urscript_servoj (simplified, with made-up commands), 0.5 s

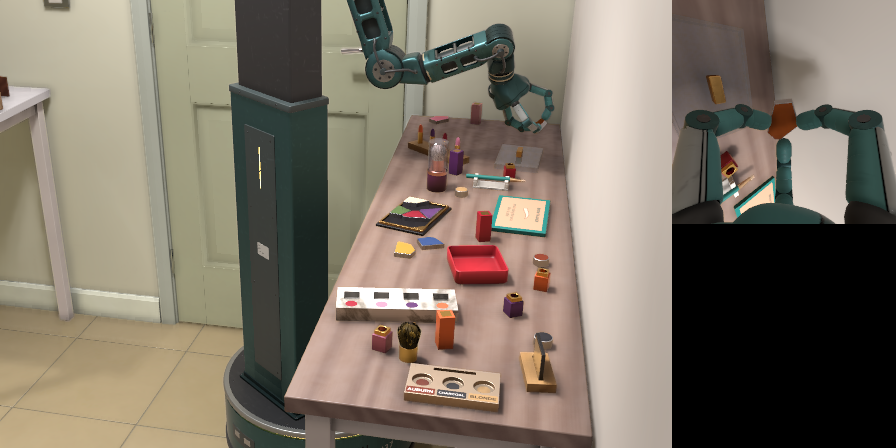R joints 52 11 102 25 -104 32, 409 -335 105, 46 -50 -73, -5 -84 54, 32, tips 0 -25 136, 21 12 136, -20 12 136. Torso joints 777. Base. Camera -1196 -1490 710, 59 70 -41, 77 -64 0
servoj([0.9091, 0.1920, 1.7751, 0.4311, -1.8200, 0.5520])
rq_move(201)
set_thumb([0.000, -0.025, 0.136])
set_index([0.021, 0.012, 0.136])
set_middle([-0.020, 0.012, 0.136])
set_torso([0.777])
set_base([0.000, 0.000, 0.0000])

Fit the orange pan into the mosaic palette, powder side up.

servoj([1.0491, 0.1335, 1.9114, -0.0925, -1.9671, -0.0898])
rq_move(226)
set_thumb([0.000, -0.021, 0.134])
set_index([0.017, 0.007, 0.133])
set_middle([-0.017, 0.009, 0.134])
set_base([0.000, 0.000, 0.0001])
